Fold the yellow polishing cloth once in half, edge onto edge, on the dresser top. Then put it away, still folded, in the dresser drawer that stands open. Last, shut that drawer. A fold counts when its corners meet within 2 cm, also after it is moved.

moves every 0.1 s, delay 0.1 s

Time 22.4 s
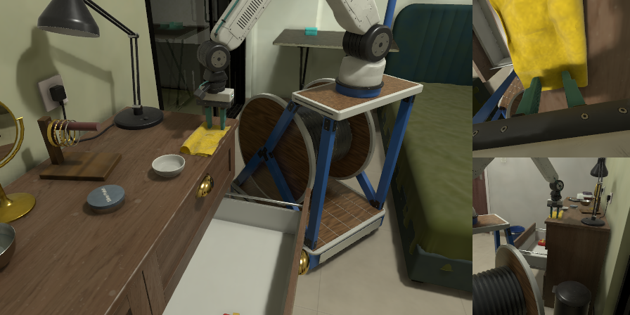C532 R483623492500600500403500525033

R500502500500500500490
R500502501500500500490
R500501501500500500490
R500501500500500500491
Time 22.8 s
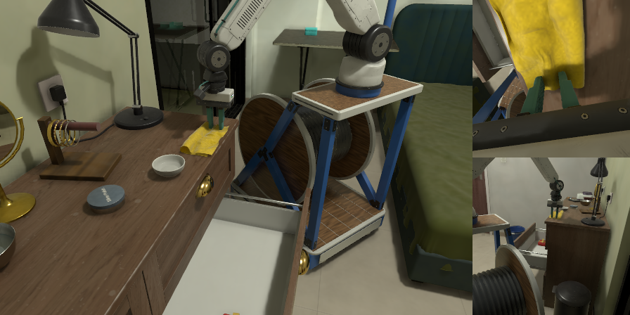C532 R483623492500600500403500525014

R501502500500500500493
R501502500500500500493
R501501500500500500493
hold
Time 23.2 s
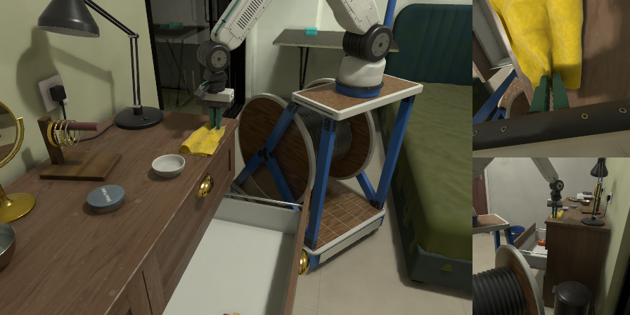C532 R483623492500600500403500525007

R500502500
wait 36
R500499500
R500493498
R499483495
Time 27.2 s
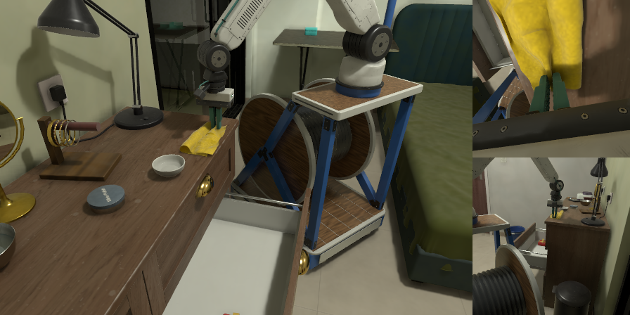C532 R483621491500600500403500525007

R498472493
R497464490
R496460487
R496457484
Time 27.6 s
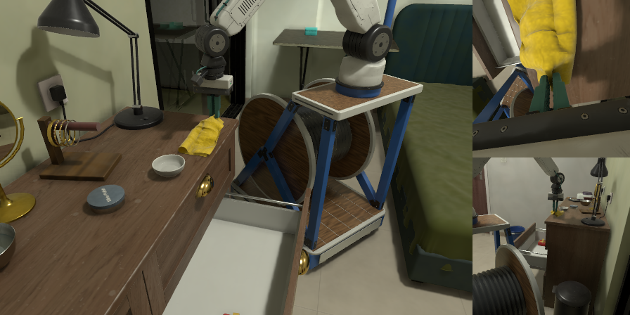C532 R482607487500600500403500526007

R495452480
R494451476
R495452473
R497458471
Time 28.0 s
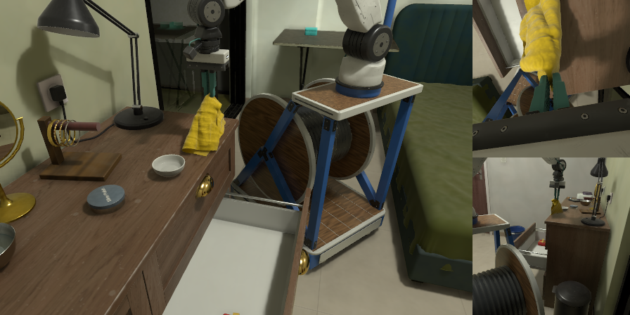C532 R480585476500600500403500525007

R500466472
R501477477
R501486485
R501493491
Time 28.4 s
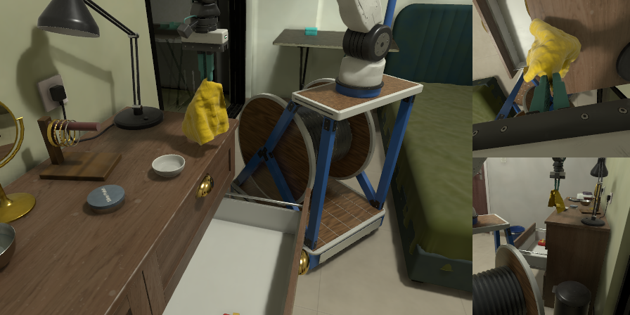C532 R480574466500600500403500526007

hold
hold
hold
hold
